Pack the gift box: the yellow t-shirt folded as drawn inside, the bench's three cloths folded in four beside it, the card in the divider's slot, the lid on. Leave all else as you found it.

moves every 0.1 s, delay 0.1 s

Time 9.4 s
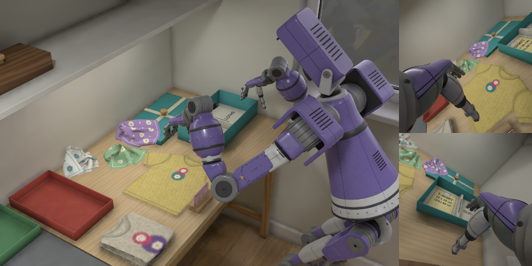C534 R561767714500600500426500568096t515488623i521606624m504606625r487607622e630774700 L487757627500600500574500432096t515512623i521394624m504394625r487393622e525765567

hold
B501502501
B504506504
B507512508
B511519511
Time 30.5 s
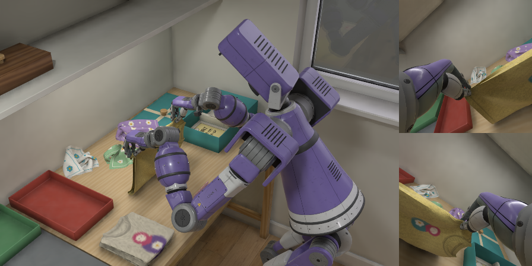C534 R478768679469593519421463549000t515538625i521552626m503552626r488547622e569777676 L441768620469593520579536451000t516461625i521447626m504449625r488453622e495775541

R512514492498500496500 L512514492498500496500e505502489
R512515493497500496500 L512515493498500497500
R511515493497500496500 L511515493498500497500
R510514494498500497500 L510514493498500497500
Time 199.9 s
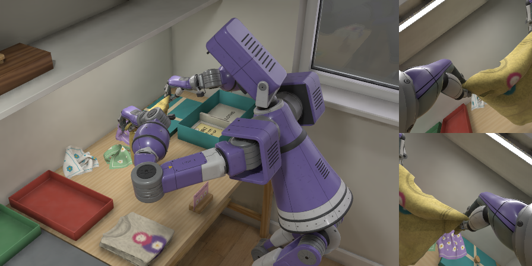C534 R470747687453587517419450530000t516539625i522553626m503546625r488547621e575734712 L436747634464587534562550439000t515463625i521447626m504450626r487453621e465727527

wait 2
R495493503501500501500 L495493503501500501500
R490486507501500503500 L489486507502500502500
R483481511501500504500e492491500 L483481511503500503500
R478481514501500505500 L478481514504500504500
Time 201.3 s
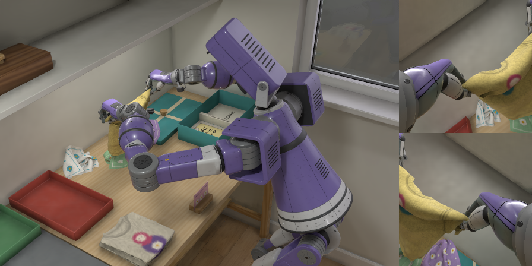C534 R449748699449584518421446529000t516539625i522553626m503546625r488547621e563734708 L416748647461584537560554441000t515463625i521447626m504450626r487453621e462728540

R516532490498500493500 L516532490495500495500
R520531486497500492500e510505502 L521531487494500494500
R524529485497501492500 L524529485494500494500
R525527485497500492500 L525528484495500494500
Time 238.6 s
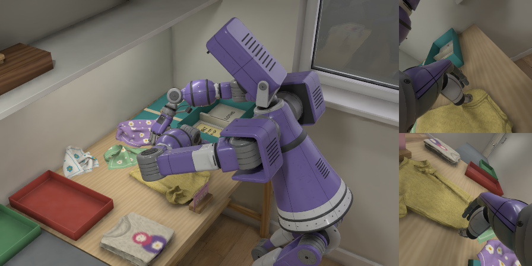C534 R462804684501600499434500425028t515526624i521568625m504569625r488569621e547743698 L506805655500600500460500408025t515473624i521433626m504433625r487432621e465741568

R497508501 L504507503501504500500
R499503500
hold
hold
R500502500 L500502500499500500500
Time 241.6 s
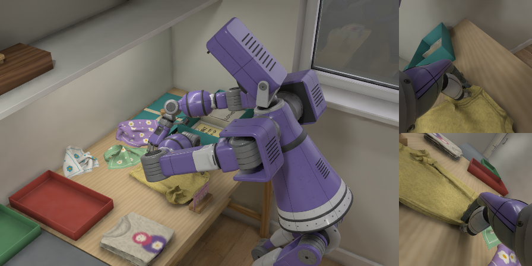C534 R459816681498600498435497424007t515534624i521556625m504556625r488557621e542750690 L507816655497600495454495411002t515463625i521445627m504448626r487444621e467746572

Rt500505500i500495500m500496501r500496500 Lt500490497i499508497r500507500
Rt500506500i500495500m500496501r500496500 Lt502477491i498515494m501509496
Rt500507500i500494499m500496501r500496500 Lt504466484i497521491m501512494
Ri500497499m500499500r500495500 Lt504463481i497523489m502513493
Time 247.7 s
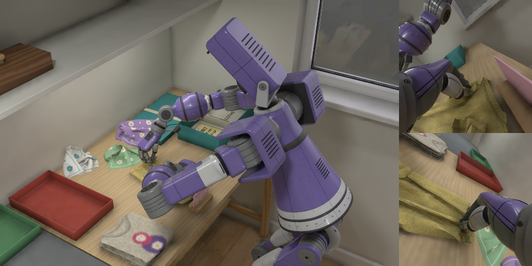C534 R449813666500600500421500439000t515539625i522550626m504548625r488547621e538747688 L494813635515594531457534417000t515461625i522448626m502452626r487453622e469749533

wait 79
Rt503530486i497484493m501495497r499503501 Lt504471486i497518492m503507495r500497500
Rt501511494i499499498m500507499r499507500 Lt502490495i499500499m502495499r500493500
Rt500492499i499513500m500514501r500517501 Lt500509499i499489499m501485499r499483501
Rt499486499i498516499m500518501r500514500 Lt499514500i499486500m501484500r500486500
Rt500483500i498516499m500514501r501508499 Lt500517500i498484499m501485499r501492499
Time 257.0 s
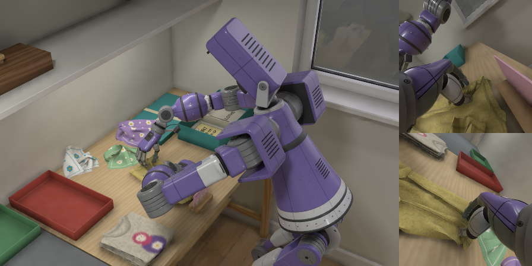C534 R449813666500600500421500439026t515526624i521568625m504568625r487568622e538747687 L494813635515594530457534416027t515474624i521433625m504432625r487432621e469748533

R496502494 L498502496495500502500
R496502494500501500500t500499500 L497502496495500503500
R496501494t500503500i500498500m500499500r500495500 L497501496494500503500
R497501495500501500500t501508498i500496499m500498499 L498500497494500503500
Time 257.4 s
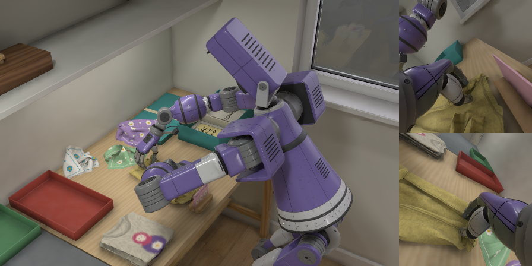C534 R448814664500600500421500439026t515526624i521568625m504568625r487568622e536748686 L493814633512596524456527414027t515474624i521433625m504432625r487432621e467744535

R497501496 L498500497494500503500
R498500496500501500500t500504500m500499500r500498500 L498500497494500503500e495490507
R498499496t500500501 L498500497494500503500
R499499497500501501500t500498501i500501501 L498499498494500503500
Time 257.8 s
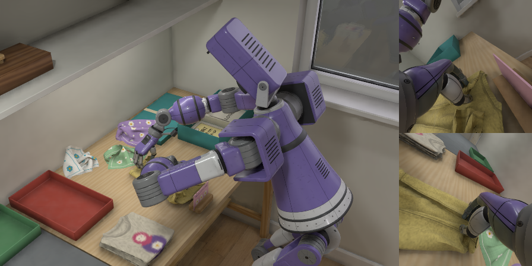C534 R446815661501600500420500441017t516533623i521564624m504566624r488563622e535748684 L492814631507599514455516412027t515474624i521433625m504432625r487432621e465741537

R499496498m500499500r500498500e499494503 L499495498494500503500
R500491499t500498500e500491505 L499490499494501503500
R500485499 L498485499495500503500
R501484499t499495501i500502500m500502501r500507500 L499482499496500502500
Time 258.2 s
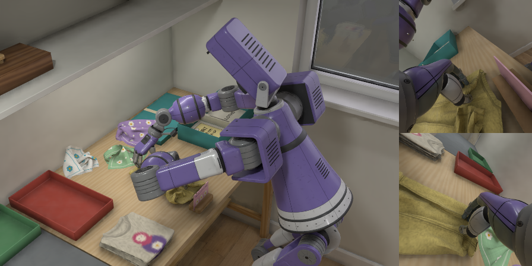C534 R446813660500600500419500441019t516531623i521565625m504565625r488561622e535746685 L491812630503600506454507411027t515474624i521433625m504432625r487432621e464737540

R500485500 L499484500496500502500
R500487500 L499487500
R500493499m500501500 L499492500498500501500
L499497500
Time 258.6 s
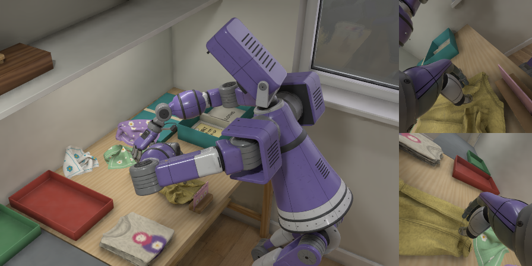C534 R446807660500600500419500441024t515527624i521567625m504567625r487567622e535743688 L491806630500600501454501411027t515474624i521433625m504432625r487432621e463733541

hold
hold
R506500505500499500500 L499499498500497500500
R513500511500497500500 L498498496500493500500
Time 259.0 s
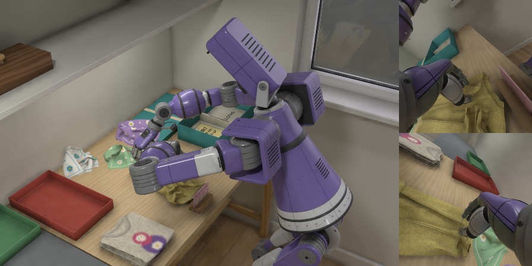C534 R446806660500600500419500441026t515526624i521567625m504567625r487568622e535742688 L490805630500600500454500411027t515474624i521433625m504432625r487432621e462733541

R520501517500496500500 L497497494501490500500
R523502519500495499500 L497497492500488500500
R523503520500494499500 L496497491500485500500
R521503518500493500500 L495497491500484500500
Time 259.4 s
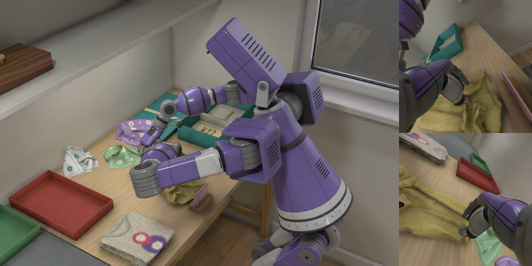C534 R453806666500600500422500437026t515526624i521567625m504567625r487568622e542743693 L489804627500600500466500406027t515474624i521433625m504432625r487432621e463733536

R517504514500493500500 L495498491500485500500e504502486
R512505510499493500500 L496499491500485500500e504502487
R507507505499495500500 L496500492500484500500
R504507502500497499500 L496500492500484500500
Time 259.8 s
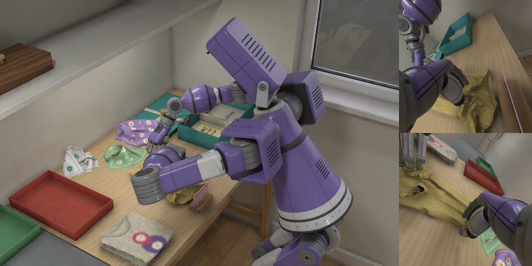C534 R461808672500600500429500430026t515526624i521567625m504567625r487568622e547745697 L487803624500600500488500401027t515474624i521433625m504432625r487432621e465734530

R503509500501498499500 L496500492500484500500
R502511500500498500500e498502498 L496501492500485500500
R501512500 L497501493500486500500
R500511501500499500500 L497501494500488500500
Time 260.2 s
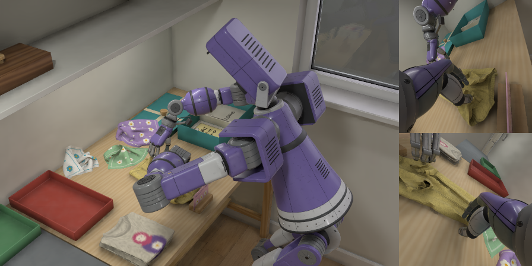C534 R462812673500600500432500427026t515526624i521567625m504567625r487568622e547746696 L486803620500600500511500401027t515474624i521433625m504432625r487432621e468737526

R501510500 L498502496500490500500
R501507500 L498502497500493500500
R500504500 L499501499500496500500
L500500499
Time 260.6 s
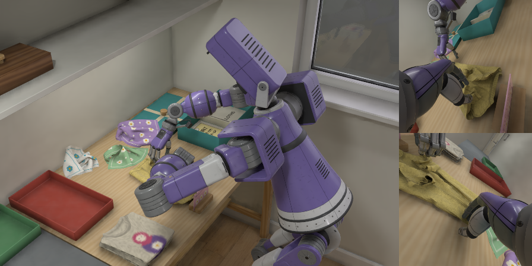C534 R462815673500600500433500426026t515526624i521567625m504567625r487568622e547748695 L485803618500600500525500403027t515474624i521433625m504432625r487432621e469739524

hold
hold
R501494500i500501500 L499501499500498500500
R501488499 L499503498500495500500
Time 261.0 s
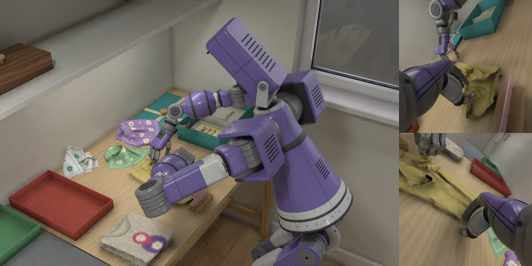C534 R462816673500600500433500426026t515526624i521567625m504567625r487568622e547748695 L485803618500600500527500404027t515474624i521433625m504432625r487432621e469739524

R503485497 L499504498500492500500
R507485494 L499506498500491500500
R516490488 L499506499500494501500
R524496481 L500507500
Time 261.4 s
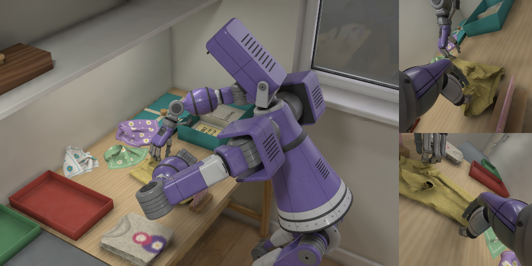C534 R464811672500600500433500426026t515526624i521568625m504567625r487568622e549746698 L484805617500600500537500407027t515474624i521433625m504432625r487432621e470741524

R528500478500499500500e521496513 L500507500
R527501479e519496511 L500507500
R519503486e513498506 L500508500
R509506493 L500509500
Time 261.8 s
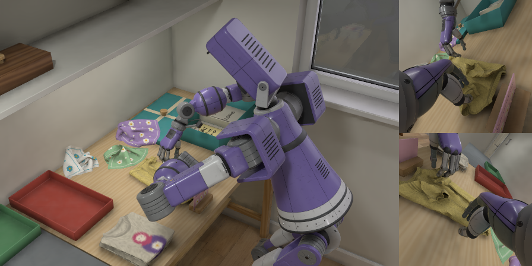C534 R474810663500600500433500426026t515526624i521568625m504567625r487568622e557744703 L484808617499600500539500408027t515474624i521433625m504432625r487432621e470743524

R504510498 L500509500
R502514499 L500509500
R501513499 L500507500
R500510499 L500505500
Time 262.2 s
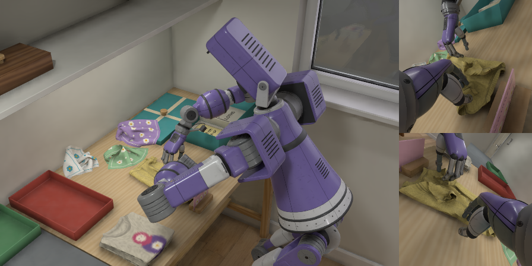C534 R477813662500600500433500426026t515526624i521568625m504567625r487568622e559746703 L484812617499600500538500408027t515474624i521433625m504432625r487432621e471745524

R500505500
L500501500
hold
hold
Ri500499501 Lt500498500i500502500m500503500r500502500
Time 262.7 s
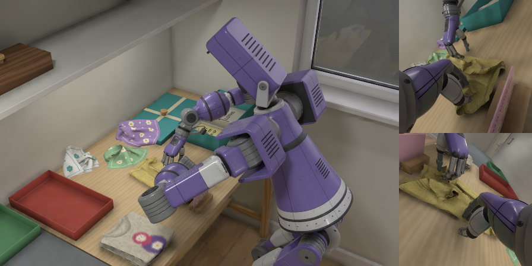C534 R477816661500600500433500426026t515526624i521568625m504567625r487568622e559747702 L484813617499600500538500408027t515474624i521433625m504432625r487432621e471746525

Lt500496500i500504500m500505500r500505500
Ri500499500 Lt500496500i500505500m500505500
Lt500496500i500505500m500505500r500505500
Lt500496500i500505500m500505500r500505500
Lt500496500i500505500m500505500r500505500
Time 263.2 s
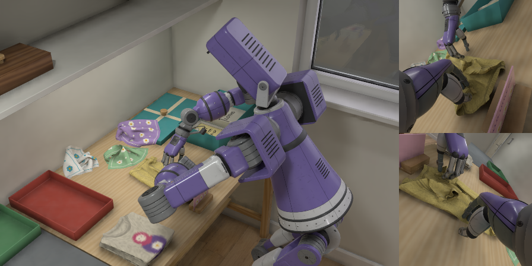C534 R477816661500600500433500426026t515526624i521567626m504567625r487568622e559747702 L484813617499600500538500408017t515470624i521438625m504438625r487437621e471746525

Lt500496500i500505500m500505500r500505500
Lt500496500i500505500m500505500r500505500
Lt500496500i500505500m500505500r500505500
Lt500496500i500505500m500505500r500505500
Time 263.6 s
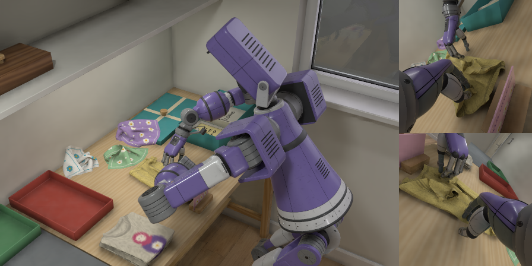C534 R477816661500600500433500426026t515526624i521567625m504567625r487568622e559747702 L484813617499600500538500408006t515465624i521444626m504444625r487443622e471746525

Ri500501500 Lt500496500i500506500m500505500r500505500
Lt500496500i500506499m500505500r500505500
Lt500495500i500506499m500505500r500505500
Lt500493499
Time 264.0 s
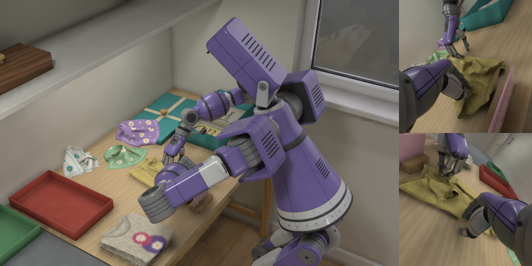C534 R477816661500600500433500426026t515526624i521567625m504567625r487568622e559747702 L484813617499600500538500408000t515462625i521448626m504449626r487449622e471746525

Lt500491497i499506498m500503498
Lt502479492i498513495m501507496
Lt503468485i498519491m501510494
Rm499501500 Lt504465482i498521490m501511494
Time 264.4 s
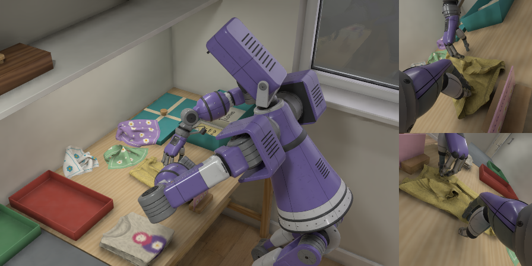C534 R477816661500600500433500426026t515526624i521567625m504567625r487568622e559747702 L484813617499600500538500408000t515462625i521449626m504451626r487453622e471746525

Ri501500500
hold
Lt505469484
Rm501500500
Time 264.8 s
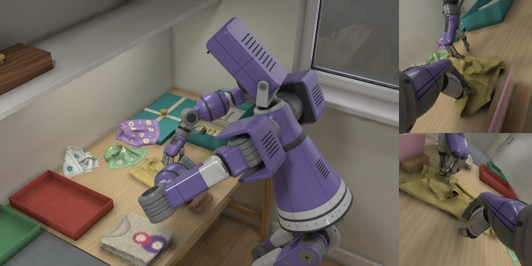C534 R477816661500600500433500426026t515526624i521567625m503568625r487568622e559747702 L484813617499600500538500408000t514457624i522451625m508450627r487453622e471746525

Li497518491
Ri499500500
hold
Rm500499500 L501498502
L502496504
L503495506
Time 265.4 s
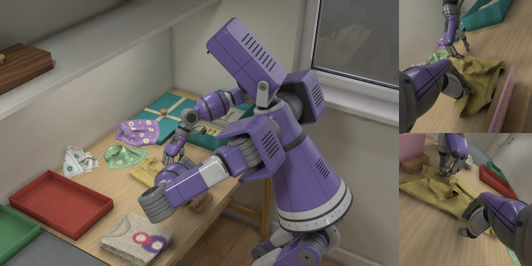C534 R477816661500600500433500426026t515526624i521567625m504568625r487568622e559747702 L484813617499600500538500408000t512457623i521452625m508449628r487453622e471746525

L504494508
L505495509
L505497509e495500512
L505499509e496502512
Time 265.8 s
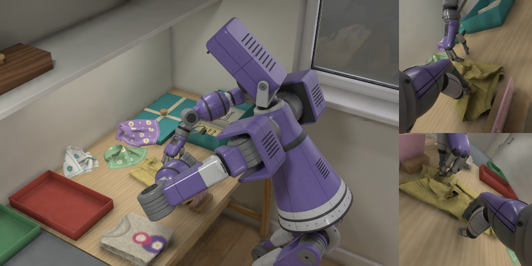C534 R477816661500600500433500426026t515526624i521567625m504567625r487568622e559747702 L486810621499600500538500408000t512457623i521452625m508449628r487453622e470746528

L505500510e497504512
L506502510
Rm500501500 L506503509
L505504508
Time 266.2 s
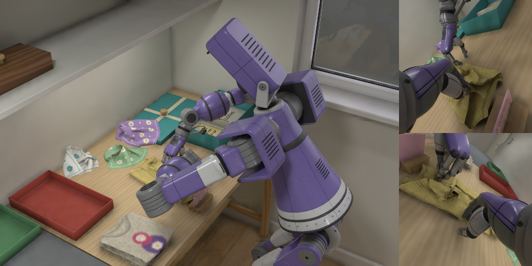C534 R477816661500600500433500426026t515526624i521567625m504567625r487568622e559747702 L488810624499600500538500408000t512457623i521452625m508449628r487453622e469748533

L503503505
hold
Ri501500501
L500500500
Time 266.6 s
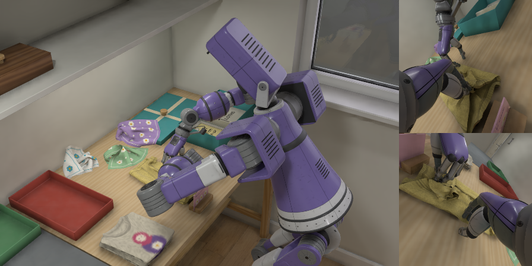C534 R477816661500600500433500426026t515526624i521567626m504568625r487568622e559747702 L489812627499600500538500408000t512457623i521452625m508449628r487453622e469750536

hold
Ri500501500
R500500500
R500495502 L500502500
R500489504 L500503500
R499484507 L500504500
R497483510 L500505500
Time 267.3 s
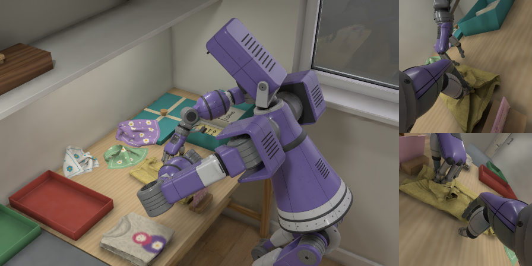C534 R477814662500600500433500426026t515526624i521568626m504568625r487568622e559746703 L489812627499600500538500408000t512457623i521452625m508449628r487453622e469750536

R494487515 L500505500
R492493519500501500500 L500504500
R487498525 L500503500
R482500531500502500500e488498495 L500502500
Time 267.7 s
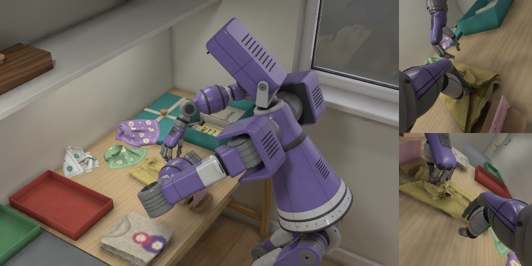C534 R476809667500600500433500426026t515526624i521568626m504568625r487568622e559744704 L489814627499600500538500408000t512457623i521452625m508449628r487453622e469751536

R480502533500502500500 L500502500
R478502532500502500500 L500502500
R481507523500502500500
R484511515500503500500
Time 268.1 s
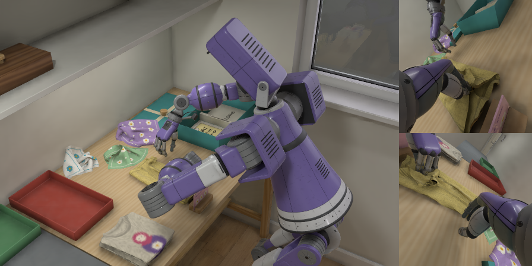C534 R467809681500600499431500428026t515526624i521568626m504568625r487568622e553744701 L489815627499600500538500408000t512457623i521452625m508449628r487453622e469751536

R488514508501503500500
R491513504501503500500
R492509498
R491503491500502501500
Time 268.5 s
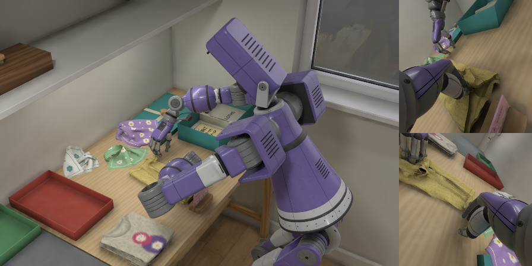C534 R462814685501600499428500430026t515526624i521568626m504568625r487568622e547747695 L489815627499600500538500408000t512457623i521452625m508449628r487453622e469751536

R490500486500502501500
R489500483501502500500
R488500483
R489499484500502500500
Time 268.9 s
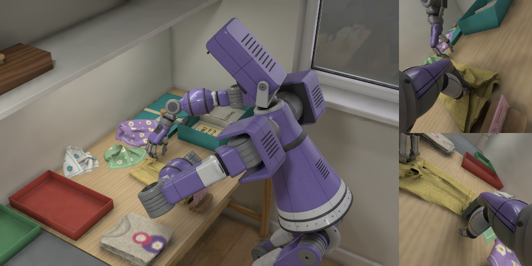C534 R458815680500600500426500432026t515526624i521568626m504568625r487568622e544748693 L489815627499600500538500408000t512457623i521452625m508449628r487453622e469751536

R491500486e493497495
R492501487500502500500 L500501500
R493502489500502500500
R494503491500502500500
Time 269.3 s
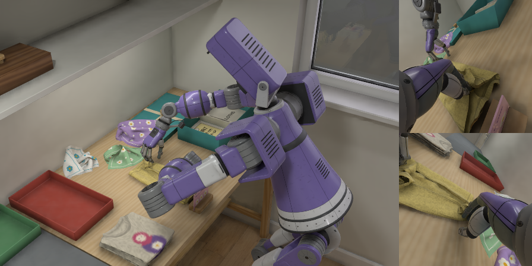C534 R454815675500600500425500434026t515526624i521568626m504568625r487568622e540747690 L489815627499600500538500408000t512457623i521452625m508449628r487453622e470751536

R495502492i500500499
R497502495
R499501498i499500500
hold
